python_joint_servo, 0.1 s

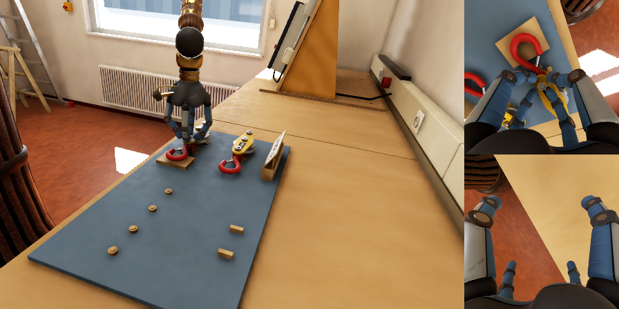R joints 1 98 86 119 82 90 139, 353 -670 1252, 1 -1 -100, 17 -99 1, 195, tips 0 -110 179, 109 0 179, 0 109 179, -109 0 179. L joints 46 105 -124 124 -97 54 -97, 534 218 1032, 0 -1 -100, -99 -12 0, 34, tips 0 27 179, 27 0 179, 0 -27 179, -27 0 179. Torso joints 494. Base. Camera 771 -603 1416, -9 88 -47, 99 15 8
right.servo_j([0.025, 1.705, 1.505, 2.085, 1.436, 1.563, 2.427])
right.gripper.move(0.195)
right.move_thumb(0.000, -0.110, 0.179)
right.move_index(0.109, 0.000, 0.179)
right.move_middle(0.000, 0.109, 0.179)
right.move_ring(-0.109, 0.000, 0.179)
left.servo_j([0.800, 1.829, -2.161, 2.170, -1.686, 0.936, -1.690])
left.gripper.move(0.034)
left.move_thumb(0.000, 0.027, 0.179)
left.move_index(0.027, 0.000, 0.179)
left.move_middle(0.000, -0.027, 0.179)
left.move_ring(-0.027, 0.000, 0.179)
torso.move(0.494)
base.move(0.000, 0.000, 0.000)

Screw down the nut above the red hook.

left.servo_j([0.813, 1.811, -2.143, 2.173, -1.697, 0.959, -1.281])
left.move_middle(-0.001, -0.027, 0.179)
